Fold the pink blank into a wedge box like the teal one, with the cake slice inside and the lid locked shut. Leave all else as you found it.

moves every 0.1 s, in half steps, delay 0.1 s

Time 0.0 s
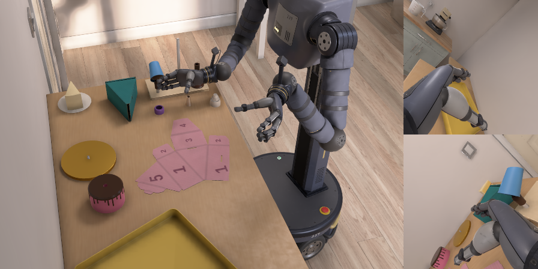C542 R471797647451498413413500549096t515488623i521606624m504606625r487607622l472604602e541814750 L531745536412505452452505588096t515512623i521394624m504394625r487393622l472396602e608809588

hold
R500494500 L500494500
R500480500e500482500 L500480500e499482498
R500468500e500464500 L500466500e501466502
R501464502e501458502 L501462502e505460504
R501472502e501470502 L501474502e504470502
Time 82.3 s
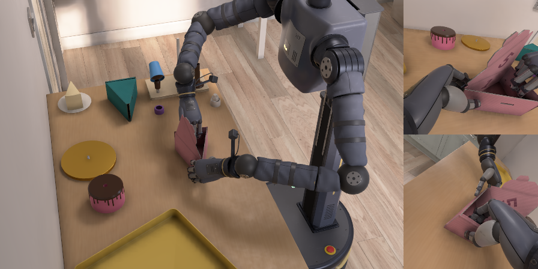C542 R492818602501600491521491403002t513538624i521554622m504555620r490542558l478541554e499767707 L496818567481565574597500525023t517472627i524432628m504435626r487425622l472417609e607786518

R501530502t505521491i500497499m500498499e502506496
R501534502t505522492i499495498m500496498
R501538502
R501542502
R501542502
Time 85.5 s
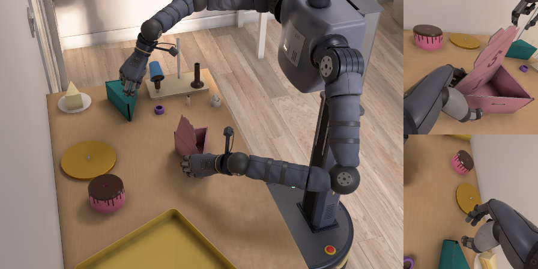C542 R436787629482597517453507412029t515524625i524569625m506569625r490540566l479539560e492744712 L494819573489565576599500514059t515490625i521416625m504417626r487416622l472414609e601787520

R413502538510532513500
R413504538510530513500
R413504538508530511500
R418504534508530511500
R426502531508526511500
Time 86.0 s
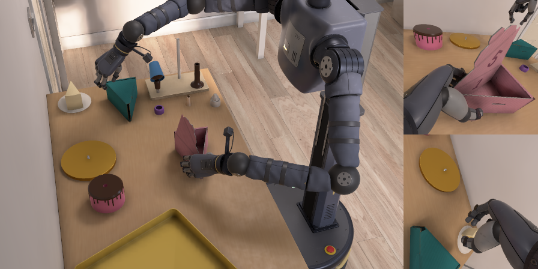C542 R411788641480593531428508431029t515524625i524569625m506569625r490540566l479539560e490742704 L494819573489565576599500514059t515490625i521416625m504417626r487416622l472414609e601787520

R439502526507522510500
R453502520505516506500
R474500509504508505500
R492500503
hold
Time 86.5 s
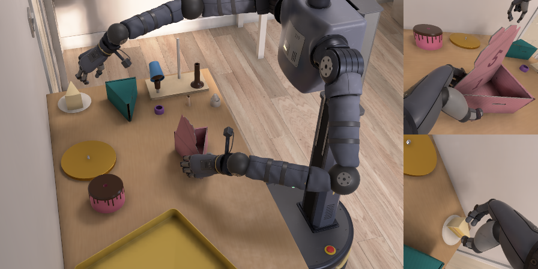C542 R397788648481589540416506446029t515524625i524569625m506569625r490540566l479539560e488741693 L494819573489565576599500514059t515490625i521416625m504417626r487416622l472414609e601787520

hold
hold
hold
R502500499
R503500498 L501498502
hold
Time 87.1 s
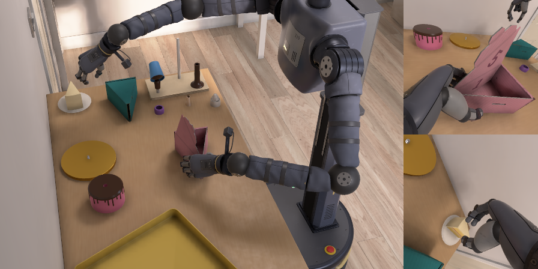C542 R397788648480589540416506446029t515524625i524569625m506569625r490540566l479539560e488741693 L494819573489565576599500514059t515490625i521416625m504417626r487416622l472414609e601787520

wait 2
R500500503
R500500507 L500500503 B500500501
R500500507499502498500 L498500504500502500500 B500500503
R502500506 L498500504 B500500505
R502498506 L498500504 B500500507
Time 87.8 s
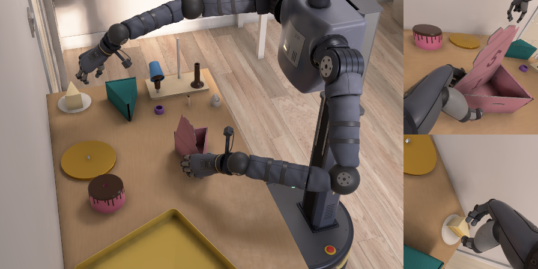C542 R397788648480589540416506446029t515524625i524569625m506569625r490540566l479539560e488741693 L494819574490565576599500513059t515490625i521416625m504417626r487416622l472414609e601788520

R501498512501502502500 L496500505 B500500509
R500500517 L494498509500502500500 B500500511
R500502523500502500500 L491498512500504500500 B500500512
R500500527499504498500e500492520 L489500516500504500500 B500500513
R501500534500506500500 L490502517500504500500 B500500515
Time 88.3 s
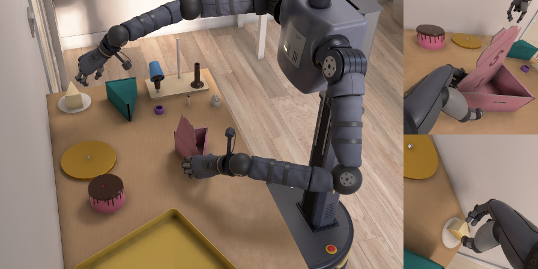C542 R397788645479589540417506444029t515524625i524569625m506569625r490540566l479539560e486741693 L495818572488565576599500515059t515490625i521416625m504417626r487416622l472414609e603788521

R500498537500506500500 L489500518500506500500 B500500516
R502500539500506500500 L487498520500506500500 B500500517
R502500543500506500500 L485500524500506500500 B500500518
R502500549500506500500 L484500525500506500500 B500500520
R501500552500506500500 L482500526500508500500 B500500521
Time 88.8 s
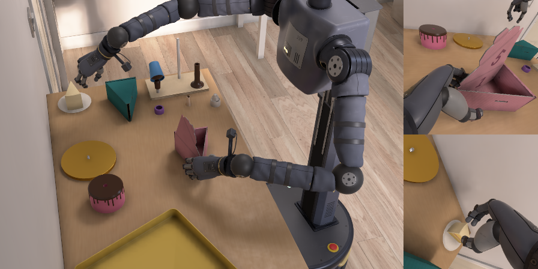C542 R397788642479589540418506444029t515524625i524569625m506569625r490540566l479539560e483741694 L496819571488564575599500516059t515490625i521416625m504417626r487416622l472414609e605790523

R501500554500508500500 L482500526500508500500 B500500521
R500498557500508500500 L482500529500508500500 B500500522
R502498559500508500500 L481500532500508500500 B500500523
R500500560500510500500 L480498533500508500500 B500500523
R500500563500510500500 L478500531500508500500 B500500523
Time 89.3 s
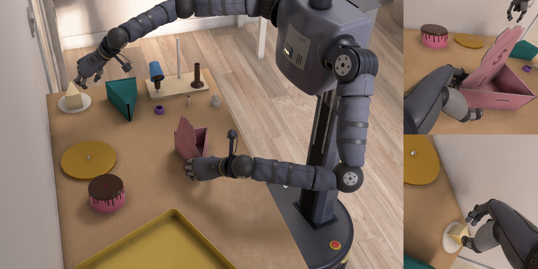C542 R397788640478589539418505443029t515524625i524569625m506569625r490540566l479539560e480741695 L497819570487564575599500517059t515490625i521416625m504417626r487416622l472414609e606792526

R502500566500510500500e510494547 L478500531500508500500 B500500524
R502500566500508500500e510492547 L478498534498510501500 B500500524
R501500564500508500500e511496544 L478500534498510501500 B500500524
R502500566500510497500e512498543 L478500534500508500500 B500500524
R500500567500510497500e512496543 L478500534500508500500 B500500524
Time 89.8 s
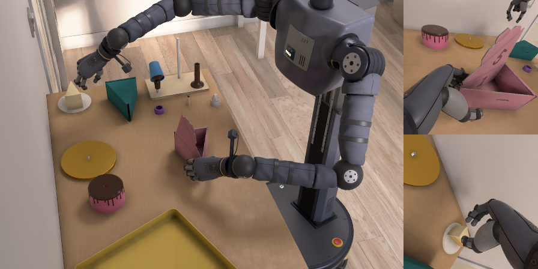C542 R397788640478589539418505442029t515524625i524569625m506569625r490540566l479539560e478740697 L497819569487565575598500517059t515490625i521416625m504417626r487416622l472414609e607793530

R500500567500510500500e512492546 L477500532500510500500 B500500523
R500500567500510500500 L477500532500510500500 B500500523
R501498564500508500500 L478498534500508500500 B500500522
R500498563500508500500 L480498533500508500500 B500500521
R501500562500510500500 L480500533500508500500 B500500520
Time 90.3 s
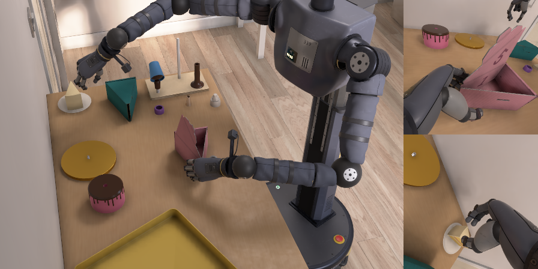C542 R397788640478590539419506442029t515524625i524569625m506569625r490540566l479539560e476739698 L497819569487564575598500518059t515490625i521416625m504417626r487416622l472414609e607795534

R503500560500510500500 L478500531500508500500 B500500520
R500500557500508500500 L480500527500508500500 B500500519
R501500554500508500500 L483500528500508500500 B500500517
R501500552502508499500 L483500528500508500500 B500500516
R500500550502506499500 L482498526500506500500 B500500514
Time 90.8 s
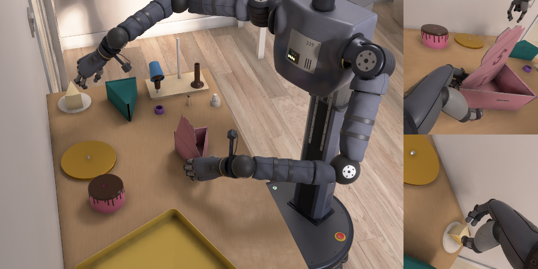C542 R397788641479590539418505443029t515524625i524569625m506569625r490540566l479539560e476737699 L497819570487564575599500517059t515490625i521416625m504417626r487416622l472414609e606795537

R501500544500506500500 L484498522500506500500 B500500513
R501500542500506500500 L487500520500506500500 B500500512
R500498537500504500500 L489500518500506500500 B500500511
R501498532500504500500 L490500517 B500500508
R500500530500504500500 L489500516498504501500 B500500506
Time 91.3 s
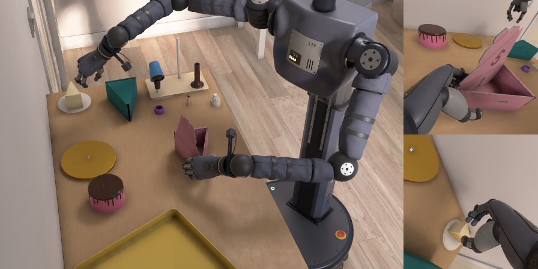C542 R397788643479589540418506444029t515524625i524569625m506569625r490540566l479539560e476736701 L496819571488564576599500516059t515490625i521416625m504417626r487416622l472414609e605794539

R500500527500504500500 L491500514 B500500505
R500500520500504500500 L493500510500502500500 B500500504
R502500513 L496500505
R501500512 L498500504500502500500
R500500510500502500500 L498500507
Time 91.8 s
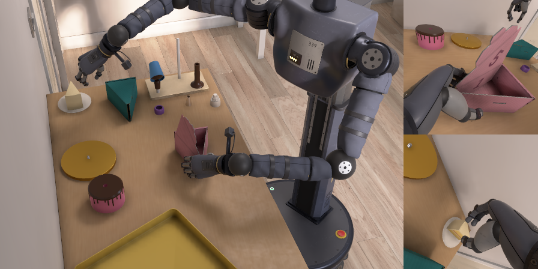C542 R397788646480589540417506445029t515524625i524569625m506569625r490540566l479539560e477735702 L495819572489565575599500515059t515490625i521416625m504417626r487416622l472414609e604794541

R500500507
hold
hold
hold
Rt500498500i499503501m500499500
Rt500490501i498513502m500490494
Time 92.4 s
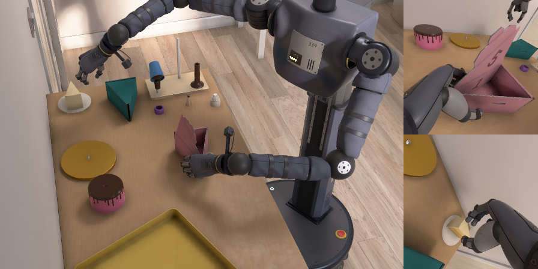C542 R397788647480589540416506446029t515524625i524569625m506569625r490540566l479539560e477735703 L495819573489565575599500514059t515490625i521416625m504417626r487416622l472414609e603794541

Rt500477501i496525501m499477475
Rt500470499i495530498m500478461
Rt500474497i494523496m500488465
Rm501496479
Ri497504499m501498491
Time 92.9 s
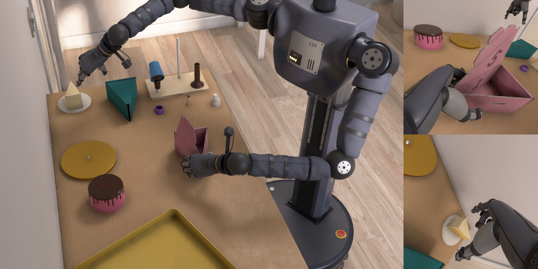C542 R397788648480589540416506446067t515491624i517604624m506544583r490540566l479539560e477735703 L495819573489565575599500514059t515490625i521416625m504417626r487416622l472414609e603794541

Rm501500494
Rm500501496
hold
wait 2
R497500502t500503501i500497501 Lt500501500i500501501m500501500r500501500l501502501
R484508509501506502500t500514502i500486502 Lt500497500i500506501m500505500r500505500l501507500
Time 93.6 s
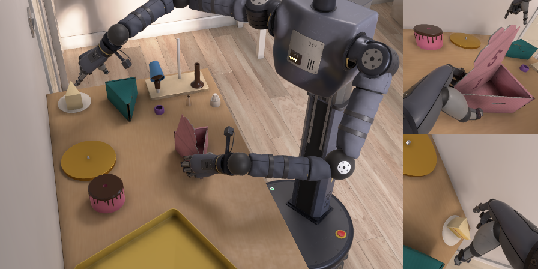C542 R397788647480589540416506446072t515488623i515606624m506544575r490540566l479539560e477735703 L495819573489565575599500514059t515490625i521416625m504417626r487416622l472414609e603794541

R471516514504512505500t500516501i500483501 Li500505500m500505500l500506500
R457522520505516506500i500487500 Li500505500m500505500r500505500l500504500
R451526524505518506500t500508500i500496500 Lt500496500i500505500m500505500r500505500l500506500
R451528524505518506500t500505500i500497500 Li500505500m500506500r500505500
R451526524505518506500t500506500i500493500m500500499 Lt500496500i500506500m500506500r500505500l500505500
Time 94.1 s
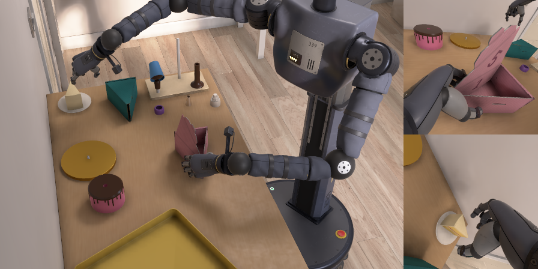C542 R388793652482588545410504456046t515505624i515588625m506543575r490540566l479539560e475738698 L495819573489565575599500514049t515487625i521423626m504423626r487422622l473422609e604794541

R451524524505520506500t500501500i500498500m500500499 Lt500495500i500506500m500506500r500505500l500505500
R452526523505518506500t501507500i501493500r500500499l500500499 Lt500500499i500501500m500506500r500505500l500505500
R462532519505514506500t500499500i500502500m500500501r500501500l500499500 Lm500506499r500505500l500505500
R472536513504510505500 Lt500498499i500503499m500501499r500506500l500505500
R486536508r500500501 Lt501488499i500507499m500501499r500506500
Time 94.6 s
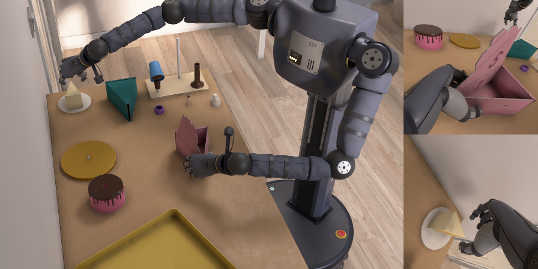C542 R376801659486585551404501472036t515512625i516581625m506543574r490540565l479539559e471743686 L494819573489565575599500514042t515486624i521427626m504432626r487430622l472431609e604794541

R497536502 Lt501481498i500510498m500502499
R500534500 Lt502476496i500513497m500505498
R500532500l500501500 Lt502479496m500506498
R499528498 Lt502479496i499515497m500507498r500502500l500501500
R502526499
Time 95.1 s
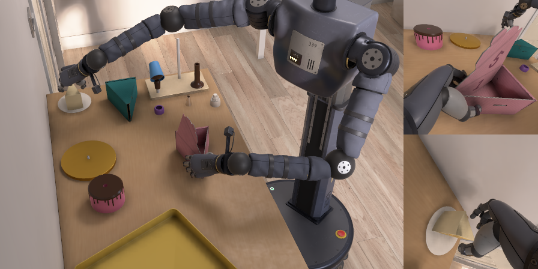C542 R374810660486584552404500474041t515508625i515585625m506544575r490540566l478539560e471747681 L495819573489565575599500514038t515483624i521428626m504431625r487436622l472434609e604794541

R503516500 Lr500503499
hold
hold
R500498500
hold
hold
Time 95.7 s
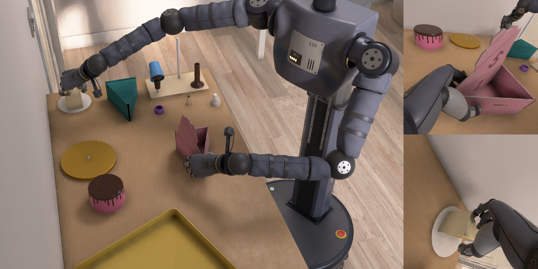C542 R374814660486584552404500474041t515508625i515585625m506544575r490540566l478539560e471749680 L495819573489565575599500514038t515483624i521428626m504432625r487437621l472435609e603794541

hold
R500498497
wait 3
Rt500504500i500495500
hold
Rt500504500i500495500
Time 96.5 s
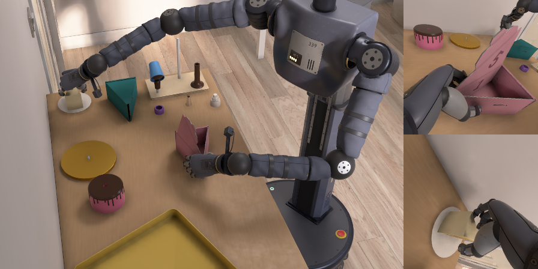C542 R374814660486584552404500474040t515509625i515584625m506544575r490540566l478539560e471749679 L495819573489565575599500514038t515483624i521428626m504432625r487437621l472435609e604794541

Rt500503500i500495500
Rt500503500i500495500
Rt501503500i500495500
R502498499t501504500i500501500 Lt501478495
R500498497t500504500i500502500
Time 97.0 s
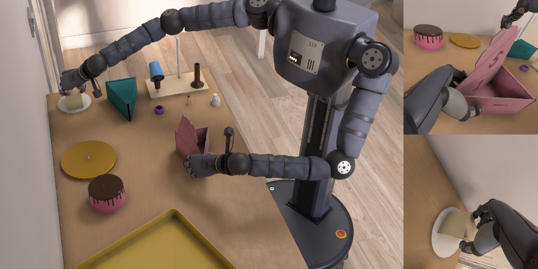C542 R374814660486584552404500474030t515514625i515576625m506544575r490540566l478539560e471749679 L495819573489565575599500514038t515483624i521428626m504432625r487437621l472435609e604794541

Rt500504500
Rt500504500
Rt500502500i500497500m500500499r500500499
Rt500506499i500492499m500500497r500500497l501500498
hold
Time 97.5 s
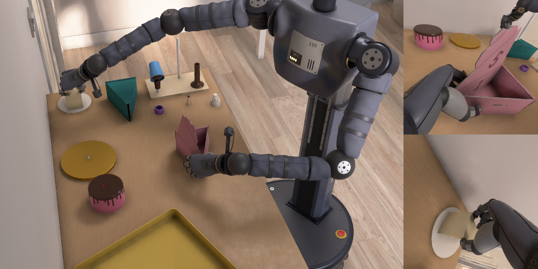C542 R374814660486584552404500474027t515519625i515578625m506544574r490540566l478539560e471749679 L495819573489565575599500514038t515483624i521428626m504432625r487437621l472435609e604794541

Rt500507499i501492499m500500497r500500497l501500497
R502500499500498500500t500507499m500500497r500500497
Rt500507499m500500497r500500497l500500498
Rm500500497r500500497l500500498
Rm500500497r500500497l500500498
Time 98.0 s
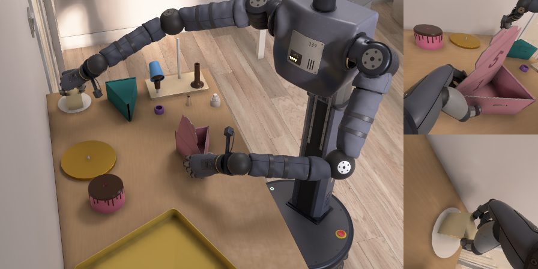C542 R374814659485584552404500473024t515520624i515574625m506544569r491540561l479540556e471749679 L495819573489565575599500514038t515483624i521428626m504432625r487437621l472435609e603794541

hold
Rm500500497r499501498l500501498
R500496500
R500478500
R502460499t501508499m500501499r500502499l500501499e499476516
R511446492500492500500
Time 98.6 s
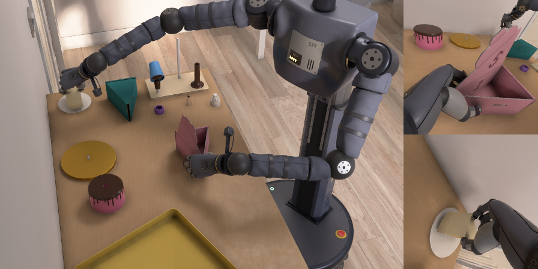C542 R374811659485584552404500473023t515521624i516574625m506544565r490541558l478541553e471748680 L494819573489565576599500514038t515483624i521428626m504432625r487437621l472435609e604794541

R522442483500484500500
R535452474500474500500
R544466465500466500500
R547474462500464500500
R548476464500464500500
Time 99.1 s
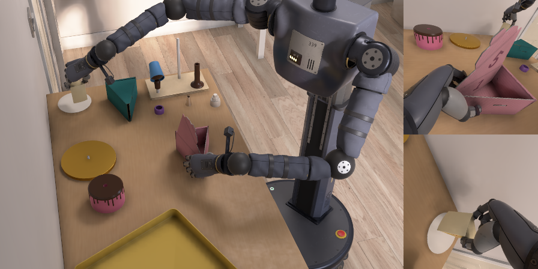C542 R382799652474584548412500452022t516522624i516574625m506545564r490542557l478541552e473741693 L495819573489565576599500514038t515483624i521428626m504432625r487437621l472435609e603794541

R548476464500462500500
R548476467499462498500i500493499
R550480470499464498500
R551482472500464500500
R551484474500464500500 Lt500479496m500505499
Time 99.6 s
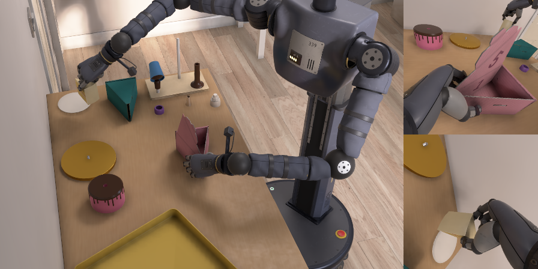C542 R394793642459584536435500424022t516522624i515573625m506545564r490542557l478541552e478737704 L495819573489565576599500514038t515483624i521428626m504432625r487437621l472435609e603794541

R552484476499464498500
R553486478499462498500
R554488479499462498500
R556488481500464500500
R554490482500464500500
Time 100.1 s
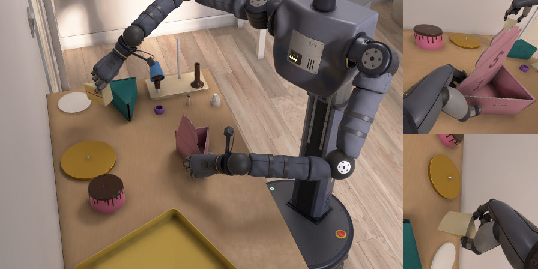C542 R408789635449584519465500406021t516522624i515573625m506545564r490542557l478541552e483732713 L494819573489565575599500514038t514483624i521428626m504432626r487437621l472435609e603794541

R554490482499464498500
R555490484500464497500
R555492484502462499500
R555492484500462500500
R556492485500464500500
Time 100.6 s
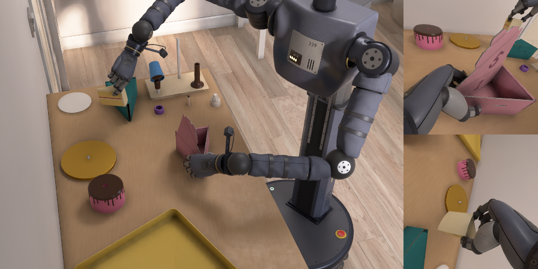C542 R423787629446584500500500400021t516522624i515573625m506545564r490542557l478541552e488729719 L495819573489565575599500514038t514483624i521428626m504432626r487437621l472435609e603794541

R558492487500464500500
R557492490500462500500
R556494491500462500500t499506499
R557496492499462498500
R559496496499462498500
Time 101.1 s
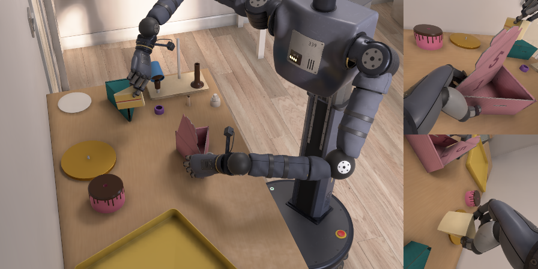C542 R441785625450584479538500407021t515522624i515573625m506545564r490542557l478541552e492726723 L495819573489565575599500514038t514483624i521428626m504432626r487437621l472435609e603794541

R560498497500462500500e508502511
R560498500500464500500e510504510
R560498503500464500500
R561500504502462499500
R562500503502462499500
